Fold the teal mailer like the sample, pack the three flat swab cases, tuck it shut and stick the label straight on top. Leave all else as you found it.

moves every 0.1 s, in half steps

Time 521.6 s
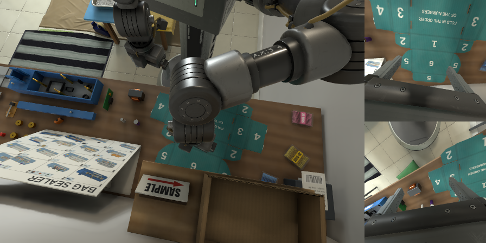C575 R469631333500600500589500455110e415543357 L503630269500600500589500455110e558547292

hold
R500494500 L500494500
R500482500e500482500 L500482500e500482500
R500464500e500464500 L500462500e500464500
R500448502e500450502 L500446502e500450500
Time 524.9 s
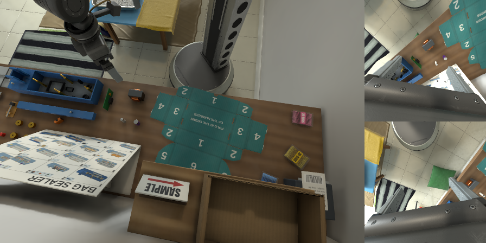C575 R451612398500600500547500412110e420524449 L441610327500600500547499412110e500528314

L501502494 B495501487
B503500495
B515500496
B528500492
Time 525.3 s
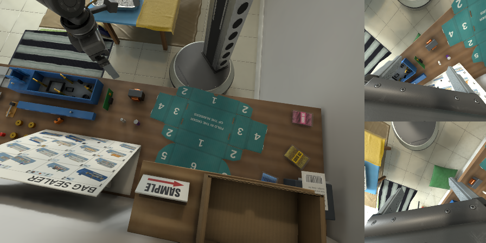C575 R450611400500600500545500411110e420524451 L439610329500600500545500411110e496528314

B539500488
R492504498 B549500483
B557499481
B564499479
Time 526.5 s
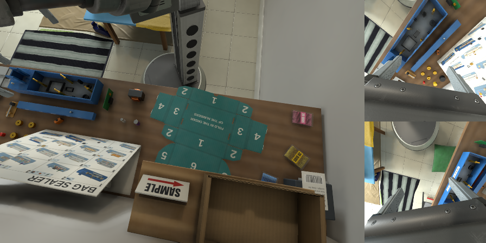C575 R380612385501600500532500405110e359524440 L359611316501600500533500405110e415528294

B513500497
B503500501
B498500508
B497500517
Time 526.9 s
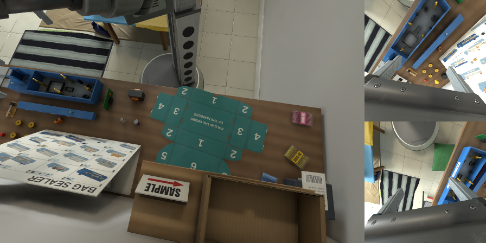C575 R378612384500600500532500405110e356524439 L357611315501600500532500405110e412528293

B497500526
L499502496 B496500533
R499500496 L501502496 B495500539
B493500546
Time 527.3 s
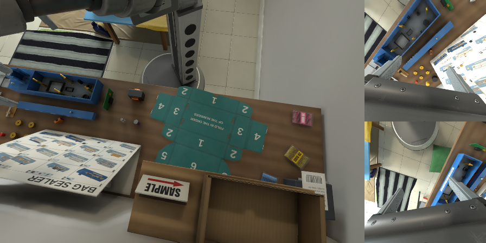C575 R382612378500600500539500408110e356524430 L365611308501600500539500408110e425528289

R504498501 L504498501 B492499552
L504498499 B491499557
B491499563
B490499568
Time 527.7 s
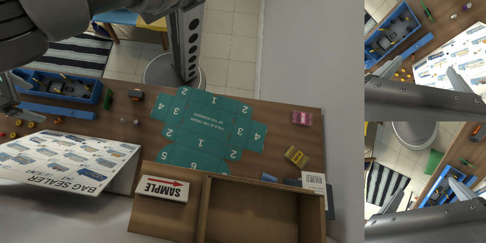C575 R394612365500600500554500416110e360524414 L391611293500600500555500416110e451528285

B490499573
B489499576
B488499579
R502500500 L502498502 B487499582
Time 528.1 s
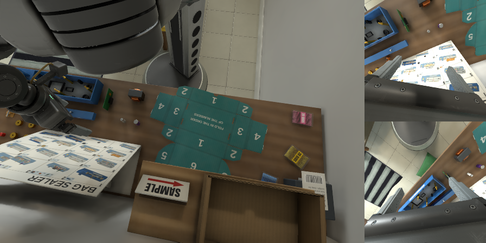C575 R412612353500600500571500430110e368524392 L425611282500600500572500430110e485528287

B487499585
B488499588
L502500500 B487499589
B487499589
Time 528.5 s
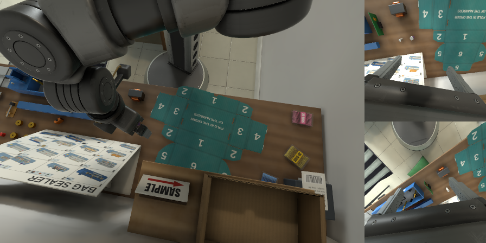C575 R436612344500600500587500450110e383524371 L466611278500600500587500450110e523528298

B487499588
R500498502 B488499587
B488499585
B488499583
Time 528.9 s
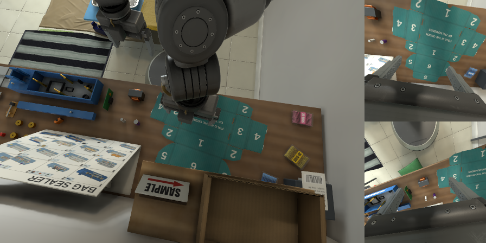C575 R458612341500600500595500470110e403524354 L502611284500600500596500470110e557528318

B488499580
B488499577
B489499572
L498498500 B490499567
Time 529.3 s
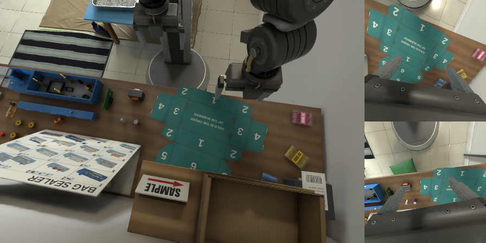C575 R484612344500600500600500495110e424524344 L540611300500600500600500496110e582528343

B491499562
B492499556
L498500500 B493499551
R498500500 B494499545
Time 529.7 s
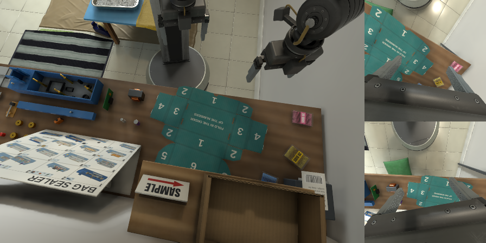C575 R500612349500600500599500512110e441524339 L563611315500600500599500512110e596528365

L498500500 B494499537
R496500499 L496500499 B495499530
B497499522
B498499516
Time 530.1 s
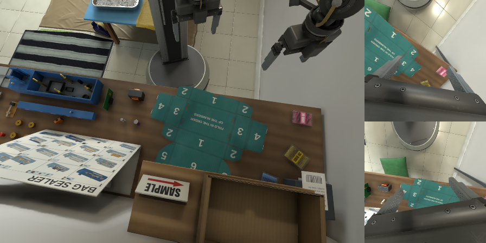C575 R508612354500600500598500521110e450524338 L574611325500600500598500521110e602528378

L497500497 B499499509
L498500498
R498500500
hold
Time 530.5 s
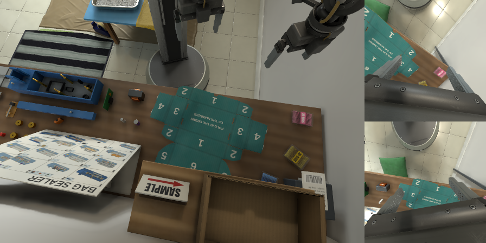C575 R509612354500600500597500523110e452524338 L575611326500600500597500523110e603528380

hold
hold
R500500500500502500490 L500502502500502500460 B500500500
R500502498500518498500 L495510503500516498460e496494501
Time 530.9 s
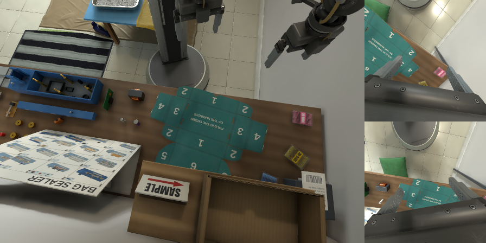C575 R509612354500600500598500522110e452524338 L575611326500600500598500522100e603528380

R499504494503538497500 L491522506499534496460e494496499
R499506487505566497500 L483536511497558495460e495502495
R497508483509588496500e479514483 L476550515497574493460e498510491
R498510481511600496500e474508486 L472554518497582493460e498512489
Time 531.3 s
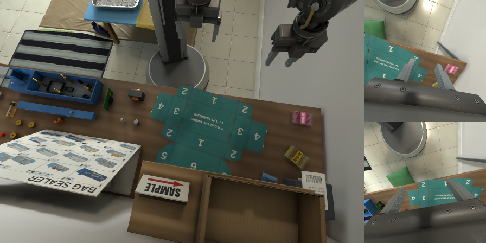C575 R509613352503600504597498476100e449527335 L572618329504600498598496483043e602529379

R496508481513604499500 L471554520497586493460e496512489
R494506480515608499500 L469550522497586495464e498514489
R492504478516610501500 L467548522497586495500e498514489
R493504476520610502500 L464546523495584495500e498514489
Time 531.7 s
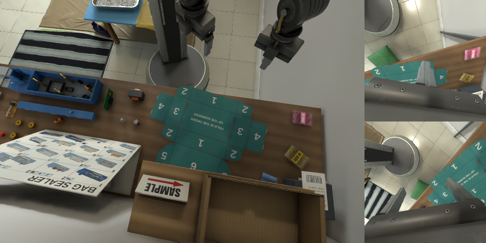C575 R508614347508599510557504418100e443531331 L566628333505600494573492432000e602531376

R493504474522610503500 L462544525495584497500e498514491
R491504474522612505500 L459542528495584497500
R492506472523614507500e461534479 L459538528493584496500
R492506470525614509500e462520486 L459536530493584496500
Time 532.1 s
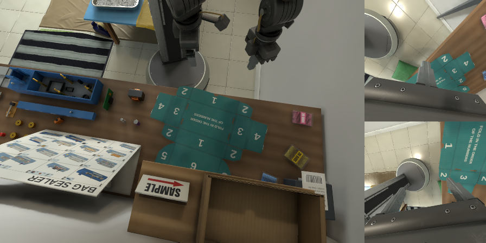C575 R506615342515598517486519403100e436538326 L558636338502599487525487404000e601534374

R493506468527614510500e460518487 L458532532493580496500
R491508465527616510500e460530485 L466526527492566498500
R492510461529616510500e459540483 L475516521494548499500
R490512459529616510500 L485508511498526500500
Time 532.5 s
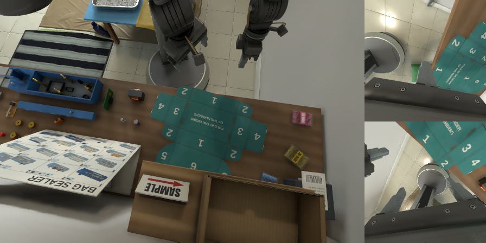C575 R505617335522595521422530445100e428543324 L552641343498598483485483403000e601537373

R491514455530614511500
R490518453530614511500
R490522449530612513500
R491526447529612510500
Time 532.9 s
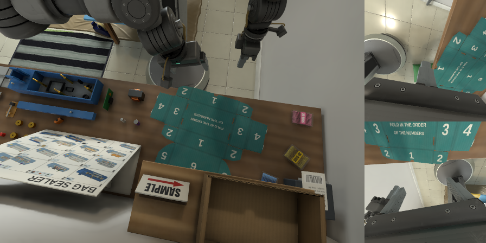C575 R503621326531593520406527520100e421552321 L552641343497599483483483403000e601537373

R490530443529614510500
R488534440527612508500e468540495
R489536436527612508500
R488540434523612505500
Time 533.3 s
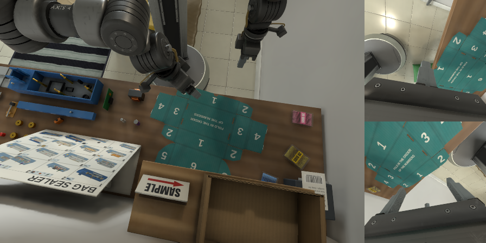C575 R501627314537592511445512583100e416561320 L552641343497599483483483403000e601537373

R488544430522610503500
R487548428516608499500
R487548426513606497500
R489540438509586496500
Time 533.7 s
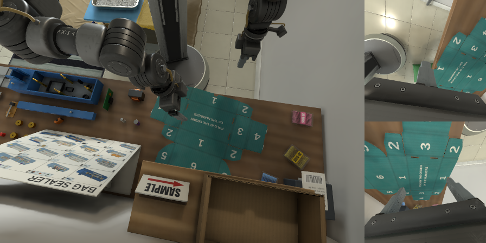C575 R498636300539592493513502599100e413570320 L552641343497599483483483403000e601537373

R492530453505562495500
R497514477500532498500
R498506491500514500500
R500500500500502500500
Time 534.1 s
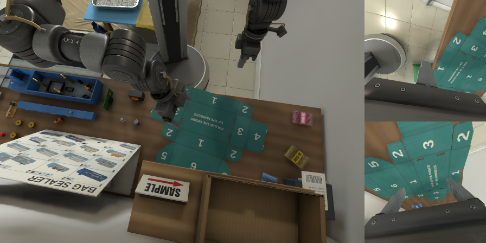C575 R497639295538591487533500594100e413574320 L552641343497599483483483403000e601537373

hold
R500498500
R501510496
R504532489
R506560483e512530501
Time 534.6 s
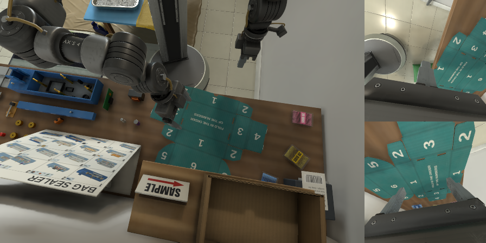C575 R498641295539591487533500594100e413576320 L552641343497599483483483403000e601537373

R507578477e516538501
R508586473
R508588473
R509576475
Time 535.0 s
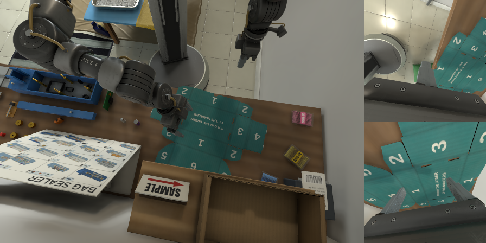C575 R499657290539591487533500595100e417584320 L552641343497599483483483403000e601537373

R504560480
R504542489
R501532496
R500524500 L501510504496500501500
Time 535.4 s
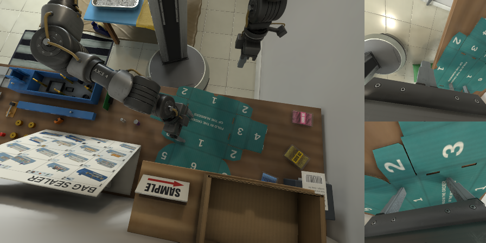C575 R500666287539591487533500595100e419589321 L552641343497599483483483403000e601537373

L502530509491500502500
R505520505500498502500 L506552511489500502500e528562496
R517520514500496502500 L505566513487500503500e528582494
R535520528500492502500 L506574518485500503500e528582496
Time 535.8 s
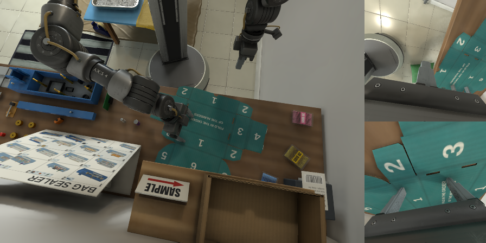C575 R501666287539591487532500595100e419589321 L552649345496597477483476404000e605547372

R552520542500488502500 L506574520485500503500e525578499
R561520550500484502500 L508574520487500501500e529596506
R563520550500484502500 L508576520487500503500
R565522551500484502500 L510576521487500503500
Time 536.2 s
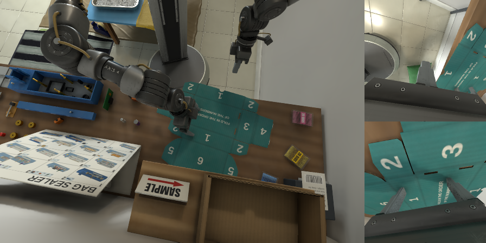C575 R510666294540591490524500597099e426590321 L553663349494595468484467407000e610565372

R562522552500486502500 L508576520485500503500
R557520551 L506566518485500501500
R546520545 L505554513485500503500
R532520531500498500500 L505532507489500502500
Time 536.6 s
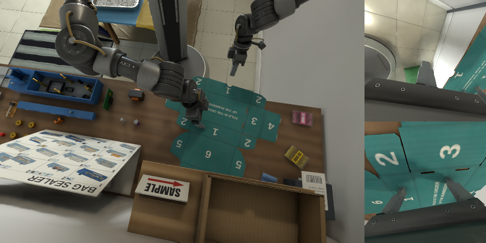C575 R519666302540591493518500598099e434591322 L554675353494592460484460410000e615581378

R519520518 L503516503
hold
hold
R505520507
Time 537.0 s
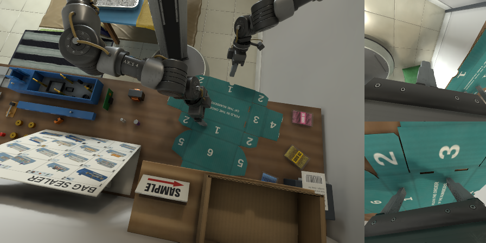C575 R521666304540591493518500598100e435591322 L554678354493590457484456411000e617584380

hold
hold
L502502498
L503502497
hold
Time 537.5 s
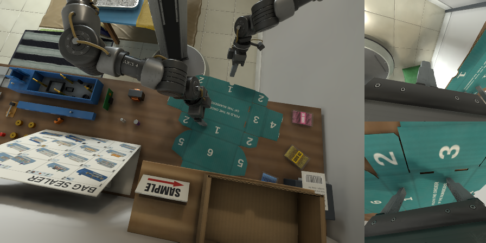C575 R521666304541591493518500598100e435591322 L554678353493590457484456411000e617584380

hold
hold
R509518516500490502500e510502502
R513516523500482502500e512498503
R518516530500476500500
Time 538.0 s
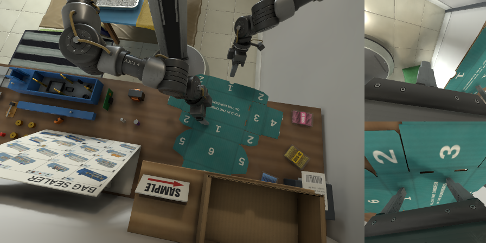C575 R522666306541591496511500599099e436590322 L554678353493590457484456411000e617584380

R516516530500476500500
R516518532500476502500
R514518530500476502500
R511518523500482502500
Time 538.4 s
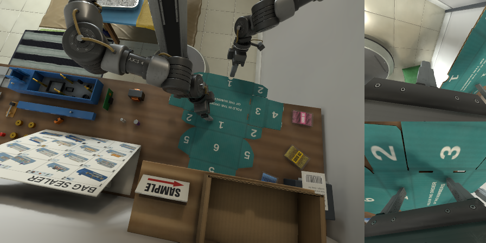C575 R525666310541591501498500600099e438589323 L554678353493590457484456411000e617584380

hold
hold
hold
R503516507500494500500
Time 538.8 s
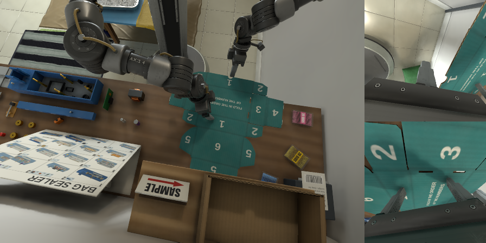C575 R525666311541591502495500600100e439589323 L554678353493590457484456411000e617584380

R503516507500490500500
R501516506500486502500
R501516506500486502500
R499516504
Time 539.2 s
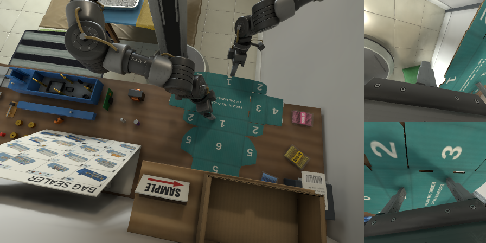C575 R526666311541591505489500599100e440589323 L554678353493590457484456411000e617584381

R497516503500494502500
hold
R497516503500496502500
hold
R496516501500494502500
R494516499500488502500
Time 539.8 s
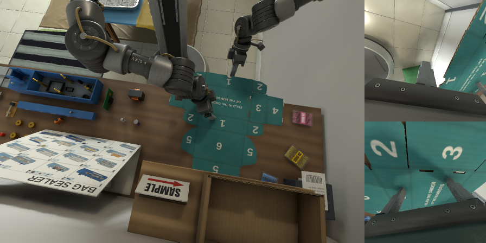C575 R526666311541591506486500599100e440589323 L554678353493590457484456411000e617584381

R494516499500486502500
hold
hold
hold
R498502500 L503500478500502500500
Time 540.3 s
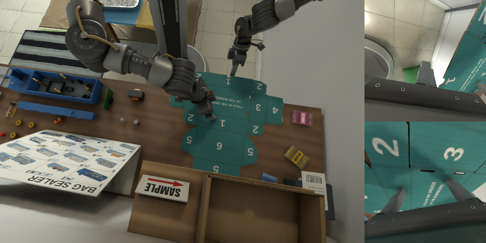C575 R526666311541591508482500598100e440588323 L554678354493590457484456411000e617584381

R504492501500500502492 L504498462500506500500
R513490497500520502500 L503496466
R522492490498540502484 L499496485
R525496489498556500500
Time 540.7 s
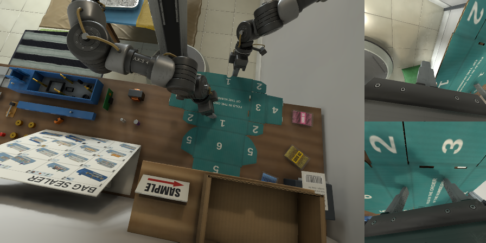C575 R528665310541591503494500600084e442588323 L555677348492590457482456412000e617583381

R523500489500554500500
R514510491500538500500
R508518493e509506504 L500498498
R500516498 L499476496
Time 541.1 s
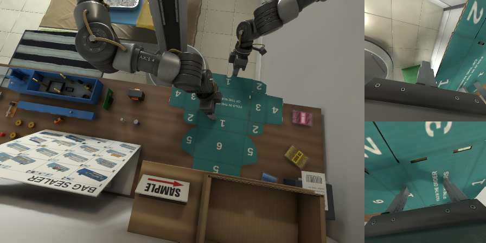C575 R531666309540591492520500598084e444591324 L555677348492590457482456412000e617583381

R498510500 L498452491e495452485
L497440487e489442483
L497444483e489442483
L495446474502500500500e487444485
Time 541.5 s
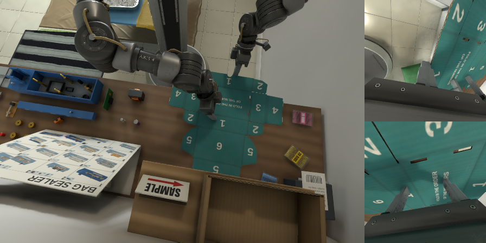C575 R531666309540591492520500598084e444590324 L555667347492590457482457412000e616573378

L491446463502500500500e481442482
R500512502 L487450454506500499500
L487458446508500500500
L486468442511500498500
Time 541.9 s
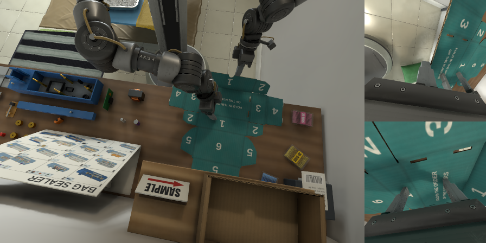C575 R531666308540591492520500598084e444591324 L553658340492592461481460410000e612563375

L486482440511500498500
L487494438511500498500
L487506438508500500500
L489514447506500499500
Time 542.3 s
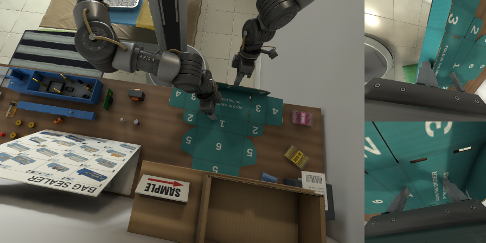C575 R531666308540591492520500598084e444591324 L551656329494595468481468407000e606560370

L490518459
L493514474
L498506491
L504490519496500501500e514490511
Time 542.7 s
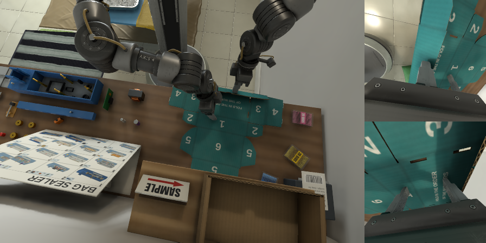C575 R531666308540591492520500598084e444591324 L550658325494595470481469407000e603562367

L508480547491500502500e529482525
L512488566487500503500
L520508568491500504500
L550534564509500508500
